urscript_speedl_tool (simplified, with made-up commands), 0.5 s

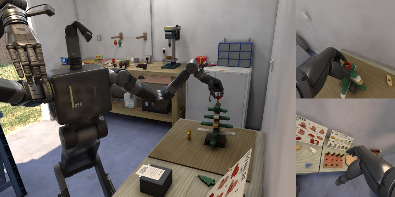R -309 136 616, 0 100 0, 60 0 -80, 96, tips 15 -12 123, 21 106 124, 4 106 125, -13 107 122, -28 104 102. L 381 434 1249, 19 87 -46, -93 0 -37, 15, tips 15 -27 124, 15 -68 125, 7 -45 66, -10 -42 58, -21 -41 53. Base. Camera 739, -1 33 94, 100 4 0

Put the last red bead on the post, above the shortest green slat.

right: speedl(in_tool([0.000, 0.000, 0.000, 0.00, 0.00, 0.00]), a=5)
right: rq_move(0)
right: set_thumb([0.000, 0.000, 0.000])
right: set_index([0.000, 0.000, 0.000])
right: set_middle([0.000, 0.000, 0.000])
right: set_ring([0.000, 0.000, 0.000])
right: set_little([0.000, 0.000, 0.000])
left: speedl(in_tool([-0.011, 0.000, 0.021, 0.00, 0.00, 0.00]), a=5)
left: rq_move(255)
left: set_thumb([0.000, 0.000, 0.000])
left: set_index([0.000, 0.000, 0.000])
left: set_middle([0.000, 0.000, 0.000])
left: set_ring([0.000, 0.000, 0.000])
left: set_little([0.000, 0.000, 0.000])
set_base([0.000, 0.000, 0.000])
